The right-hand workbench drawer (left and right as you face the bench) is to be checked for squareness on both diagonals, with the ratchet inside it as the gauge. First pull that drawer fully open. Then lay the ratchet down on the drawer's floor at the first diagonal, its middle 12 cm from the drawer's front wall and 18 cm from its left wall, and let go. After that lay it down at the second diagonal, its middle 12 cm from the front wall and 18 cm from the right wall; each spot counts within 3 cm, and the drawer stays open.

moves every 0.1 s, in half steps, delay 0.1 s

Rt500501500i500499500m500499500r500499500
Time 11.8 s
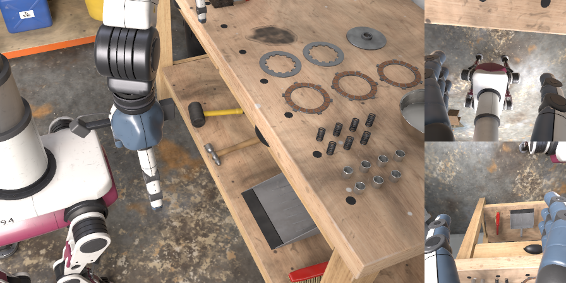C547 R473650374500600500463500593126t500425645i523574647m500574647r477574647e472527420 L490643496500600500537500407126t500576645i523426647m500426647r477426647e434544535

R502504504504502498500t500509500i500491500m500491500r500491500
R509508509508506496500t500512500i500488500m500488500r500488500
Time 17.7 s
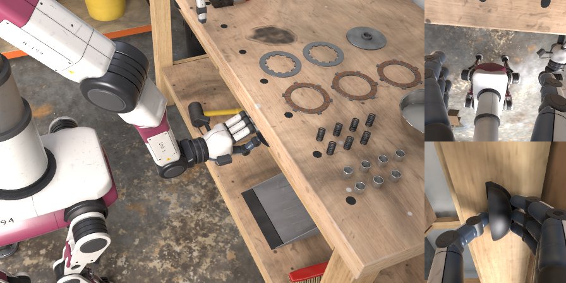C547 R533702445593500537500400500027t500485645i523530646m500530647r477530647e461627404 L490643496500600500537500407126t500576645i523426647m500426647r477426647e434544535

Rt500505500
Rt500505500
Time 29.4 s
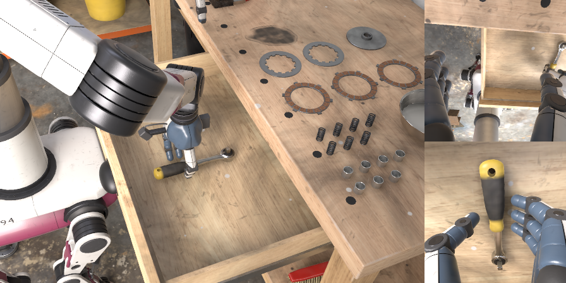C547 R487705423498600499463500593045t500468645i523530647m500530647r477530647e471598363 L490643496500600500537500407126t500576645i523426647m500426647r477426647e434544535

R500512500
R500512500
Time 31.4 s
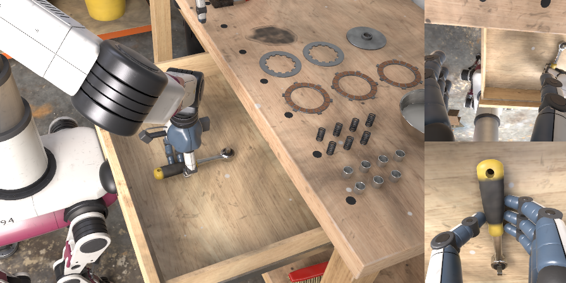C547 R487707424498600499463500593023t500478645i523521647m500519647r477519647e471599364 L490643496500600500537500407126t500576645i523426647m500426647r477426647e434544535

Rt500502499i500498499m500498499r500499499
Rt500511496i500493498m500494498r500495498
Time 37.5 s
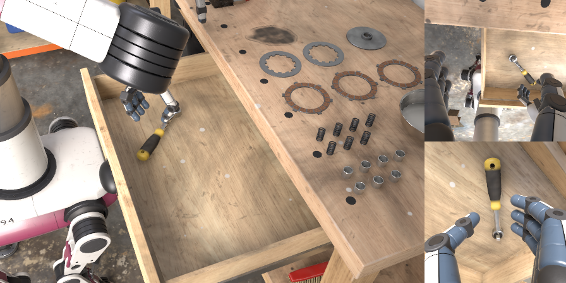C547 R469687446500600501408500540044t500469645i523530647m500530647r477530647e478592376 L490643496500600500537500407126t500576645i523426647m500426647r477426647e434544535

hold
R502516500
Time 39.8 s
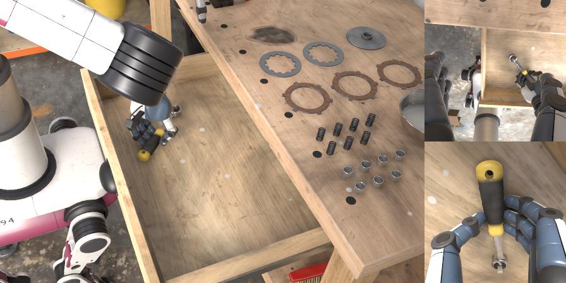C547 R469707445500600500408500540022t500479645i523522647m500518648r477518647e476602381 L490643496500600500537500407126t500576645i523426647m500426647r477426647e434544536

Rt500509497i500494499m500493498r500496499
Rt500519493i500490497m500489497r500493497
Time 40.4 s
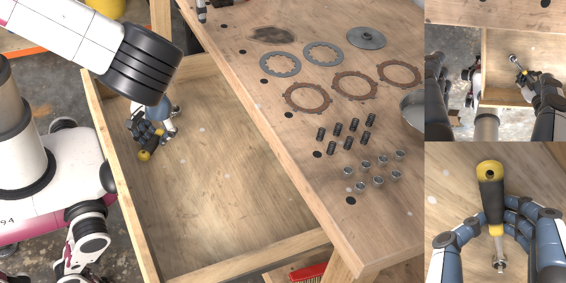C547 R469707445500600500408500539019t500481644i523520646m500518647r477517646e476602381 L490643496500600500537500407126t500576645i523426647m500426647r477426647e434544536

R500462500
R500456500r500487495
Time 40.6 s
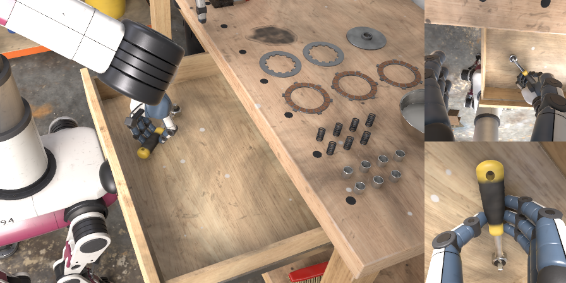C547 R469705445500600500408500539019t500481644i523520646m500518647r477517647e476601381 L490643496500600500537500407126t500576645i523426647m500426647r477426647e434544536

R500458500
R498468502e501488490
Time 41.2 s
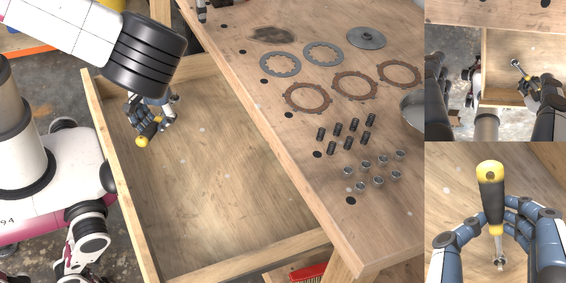C547 R469696445500600499408500540019t500481644i523520646m500518647r477517647e477596378 L490643496500600500537500407126t500576645i523426647m500426647r477426647e434544535

R507500482
R514500461
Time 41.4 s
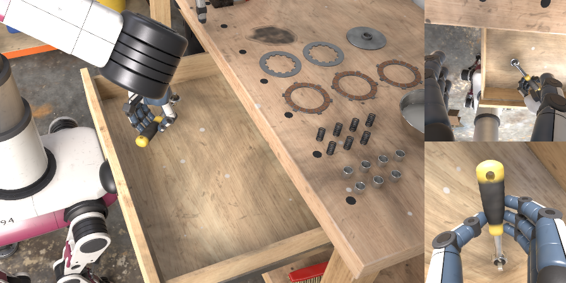C547 R469696445500600499408500539019t500481644i523520646m500518647r477517647e477596378 L490643496500600500537500407126t500576645i523426647m500426647r477426647e434544535

R524500438502502500500
R531500418e482478431
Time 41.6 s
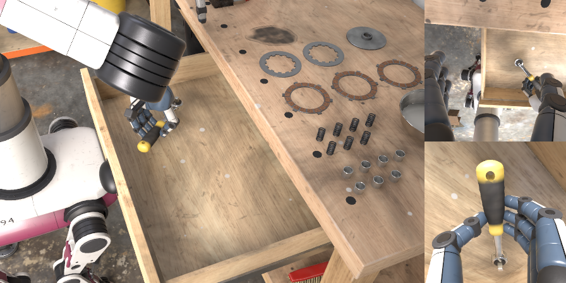C547 R471696440500600499408500540019t500481644i523520646m500518647r477517647e477595375 L490643496500600500537500407126t500576645i523426647m500426647r477426647e434544535

R536500406e473478419
R538502400e469476422
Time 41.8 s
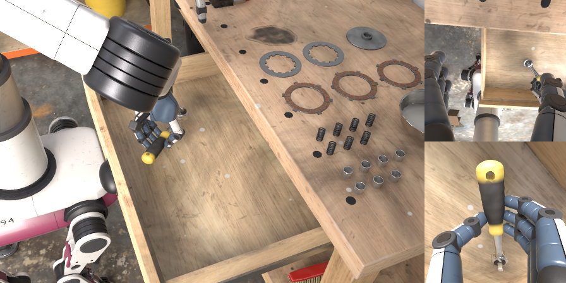C547 R475696430500600500408500540019t500481644i523520646m500518647r477517647e475592368 L490643496500600500537500407126t500576645i523426647m500426647r477426647e434544536

R540502397e468474428
R540502397e466474432
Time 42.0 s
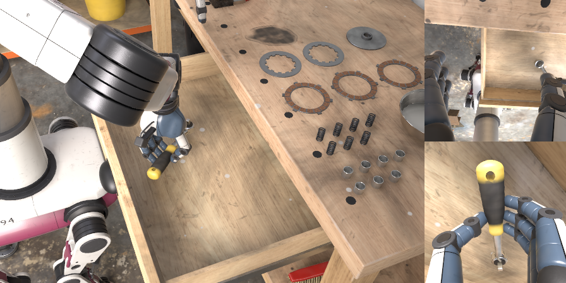C547 R479697419500600500408500540019t500481644i523520646m500518647r477517647e472590359 L490643496500600500537500407126t500576645i523426647m500426647r477426647e434544536

R538502400e464476436
R538502404
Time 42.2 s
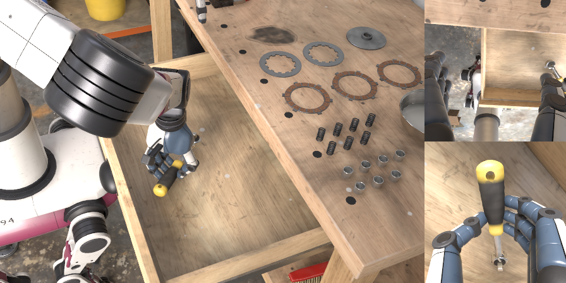C547 R483697408500600500408500540019t500481644i523520646m500518647r477517647e469587352 L490643496500600500537500407126t500576645i523426647m500426647r477426647e434544535

R531506418
R524512438
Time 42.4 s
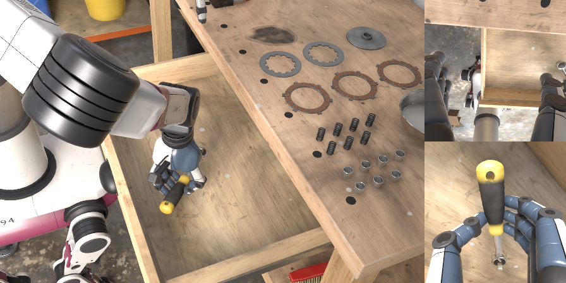C547 R487697398500600500408500540019t500481644i523520646m500517647r477517647e465585346 L490643496500600500537500407126t500576645i523426647m500426647r477426647e434544536

R516524463
R507536482
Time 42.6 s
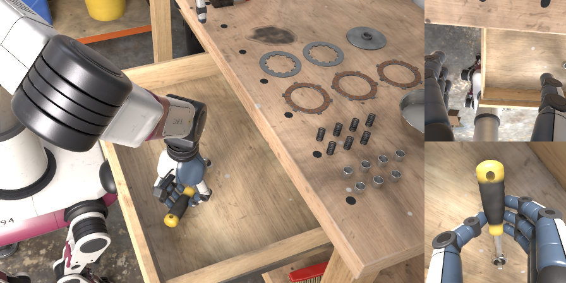C547 R489699393500600500408500540019t500481644i523520646m500517647r477517647e463584344 L490643496500600500537500407126t500576645i523426647m500426647r477426647e434544536

R502538494
R502532500502500498500
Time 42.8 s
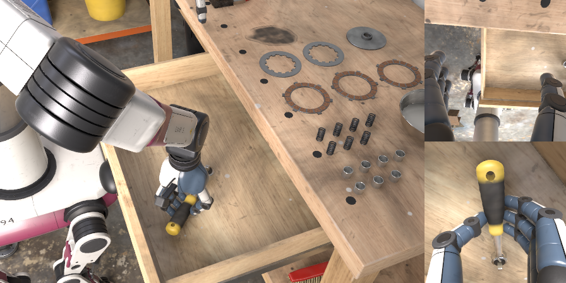C547 R490704391500600500408500540019t500481644i523520646m500517647r477517647e464585345 L490643496500600500537500407126t500576645i523426647m500426647r477426647e434544535

R500520502
hold
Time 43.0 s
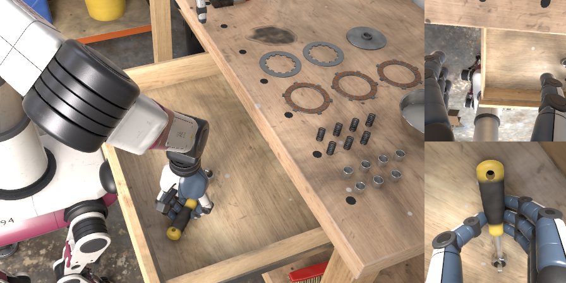C547 R490707391500600500408500540019t500481644i523520646m500517647r477517647e465587347 L490643496500600500537500407126t500576645i523426647m500426647r477426647e434544535

hold
hold
R500502500t500511496i500494498m500492497r500494497
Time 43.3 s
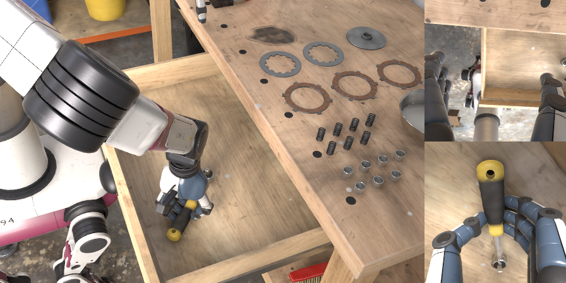C547 R490707391500600501408500540019t500481644i523520646m500517647r477516646e465588347 L490643496500600500537500407126t500576645i523426647m500426647r477426647e434544535

Rt500501500i500499500m500499500r500499500
Rt500498500i500502500m500502500r500501500
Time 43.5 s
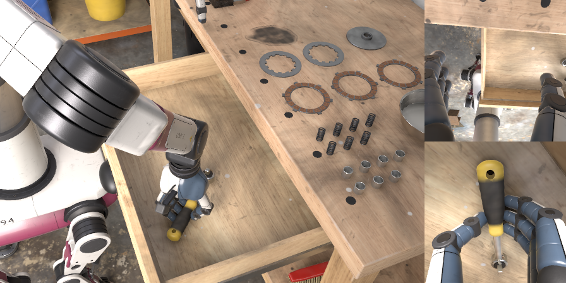C547 R490707391500600501408500540019t500480644i523520646m500517647r477517646e465588347 L490643496500600500537500407126t500576645i523426647m500426647r477426647e434544535

Rt500498500i500503500m500503500r500503500
Rt500497500i500504500m500504500r500504500
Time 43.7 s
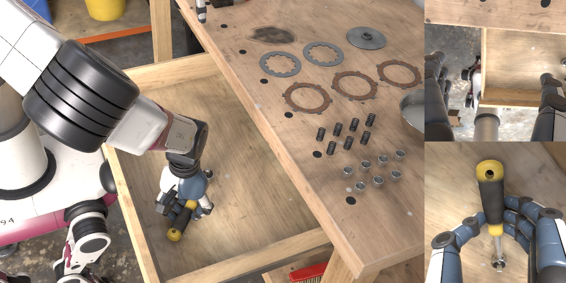C547 R490707391500600501408500540022t500478645i523521646m500519647r477518647e465588347 L490643496500600500537500407126t500576645i523426647m500426647r477426647e434544535

Rt500493500i500507500m500510500r500510500
Rt500493500i500505500m500511500r500508500
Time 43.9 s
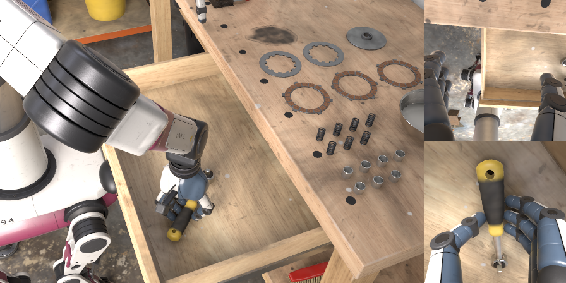C547 R490707391500600501408500540025t500477645i523523646m500520647r477520646e465588347 L490643496500600500537500407126t500576645i523426647m500426647r477426647e434544535

Rt500495500i500503500m500511500
Rm500508500
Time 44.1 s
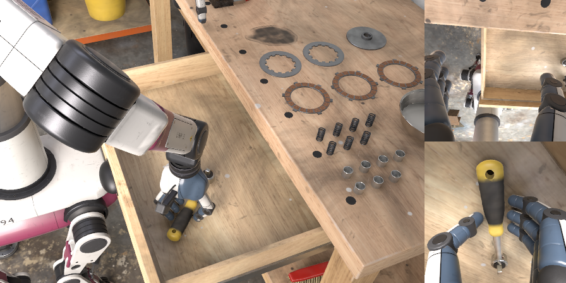C547 R490707391500600501408500540035t500473645i523527646m500526647r477526647e465588347 L490643496500600500537500407126t500576645i523426647m500426647r477426647e434544535

hold
R498490500t500497500i500504500m500506499r500503500e494500492
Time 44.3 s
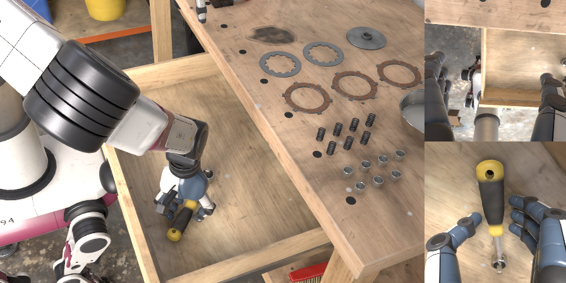C547 R490707391500600501408500540041t500472645i523527646m500530647r477527646e465588347 L490643496500600500537500407126t500576645i523426647m500426647r477426647e434544535

R498472500
R500454500500500500500t500497500m500499500
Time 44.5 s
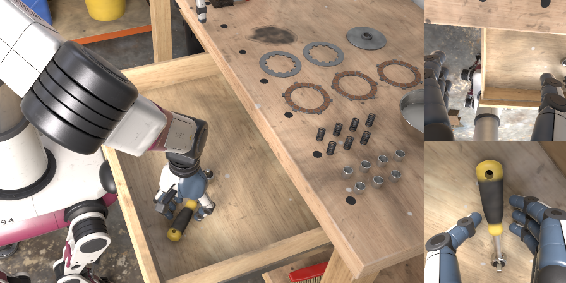C547 R490706391500600501408500540044t500471645i523528646m500533646r477528647e464588346 L490643496500600500537500407126t500576645i523426647m500426647r477426647e434544535

R502440500i500501500
R502424498m500496501
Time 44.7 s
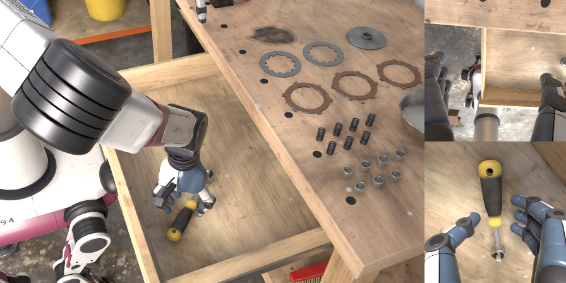C547 R490700391501600501408500540046t500469645i523530646m500533646r477529647e463585344 L490643496500600500537500407126t500576645i523426647m500426647r477426647e434544535

R500408500
R500398500e466466460
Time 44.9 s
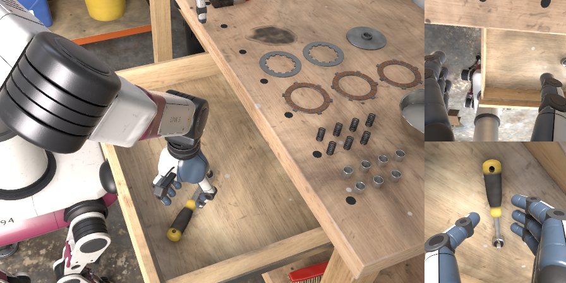C547 R490691391501600501408500540045t500469645i523530646m500531647r477530647e461581341 L490643496500600500537500407126t500576645i523426647m500426647r477426647e434544535

R500392500
R500394500
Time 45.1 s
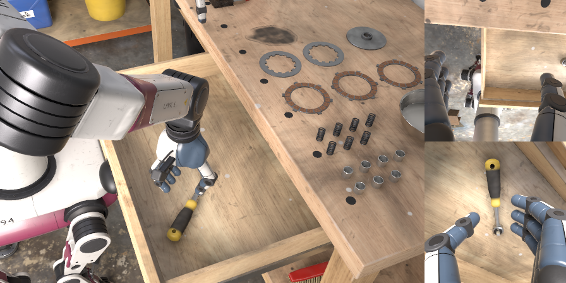C547 R490680391501600501408500540044t500468645i523530646m500530647r477530647e457577336 L490643496500600500537500407126t500576645i523426647m500426647r477426647e434544535

R500400500
R502418500
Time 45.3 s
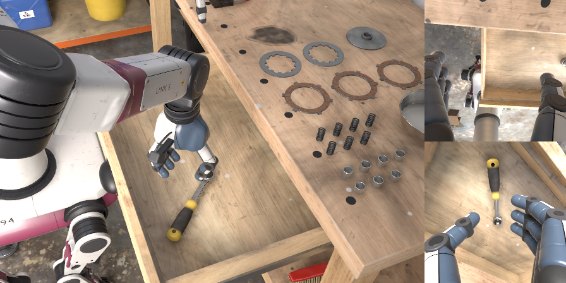C547 R490669391501600501408501540044t500468645i523530646m500530647r477530647e453573332 L490643496500600500537500407126t500576645i523426647m500426647r477426647e434544535

R502440500
R502464500
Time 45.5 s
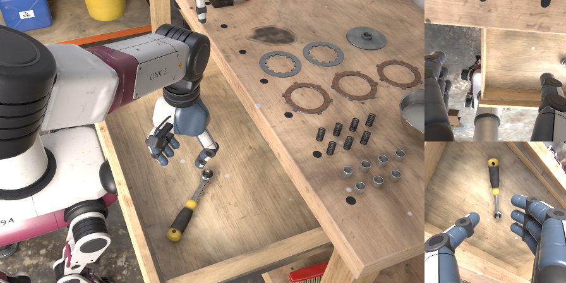C547 R490661391501600501408500540044t500468645i523530646m500530647r477530647e450571330 L490643496500600500537500407126t500576645i523426647m500426647r477426647e434544535

R500484500
hold
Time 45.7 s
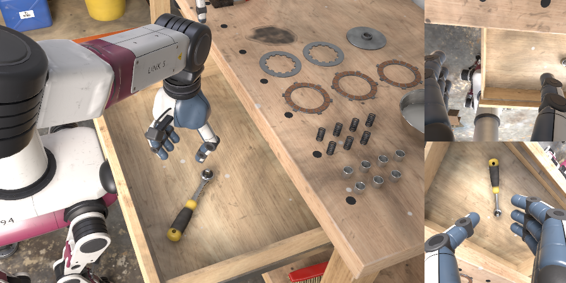C547 R490657391501600501408500540044t500468645i523530646m500530647r477530647e449570329 L490643496500600500537500407126t500576645i523426647m500426647r477426647e434544535

hold
hold
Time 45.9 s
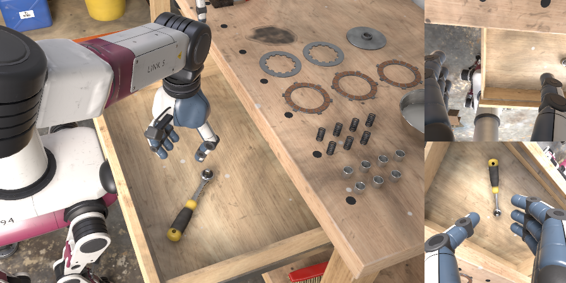C547 R490657391500600501408500540044t500468645i523530646m500530647r477530647e449570329 L490643496500600500537500407126t500576645i523426647m500426647r477426647e434544535

hold
hold
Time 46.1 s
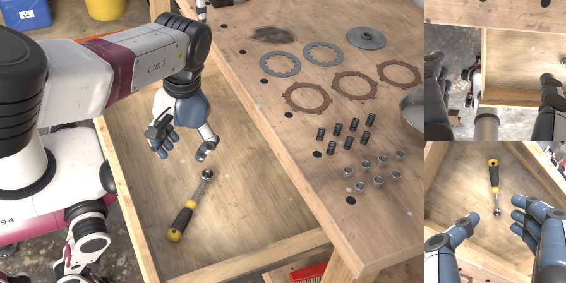C547 R490657391500600501408500540044t500468645i523530646m500530647r477530647e449570329 L490643496500600500537500407126t500576645i523426647m500426647r477426647e434544535

hold
hold
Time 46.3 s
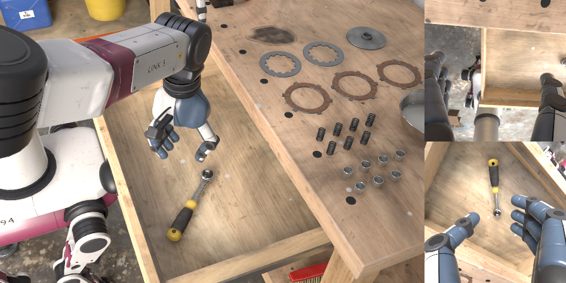C547 R490657391500600500408500540044t500468645i523530646m500530647r477530647e449570329 L490643496500600500537500407126t500576645i523426647m500426647r477426647e434544535

hold
hold
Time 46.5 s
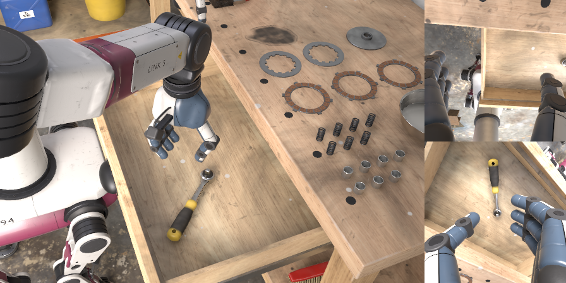C547 R490657391500600500408500540044t500468645i523530646m500530647r477530647e449570329 L490643496500600500537500407126t500576645i523426647m500426647r477426647e434544535

done
